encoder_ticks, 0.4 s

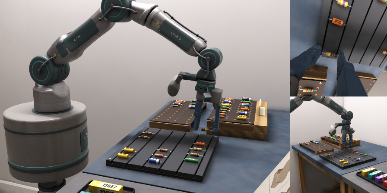R joints 23 48 75 0 64 -90, 615 -249 37, -12 5 -99, -91 39 13, 49. Torso joints 161. Camera 392 -1283 394, 3 97 -23, 100 -3 -1
2311,2597,2901,2050,2776,1022,49,161

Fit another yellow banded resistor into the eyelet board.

2259,2544,2945,2058,2785,1071,42,161
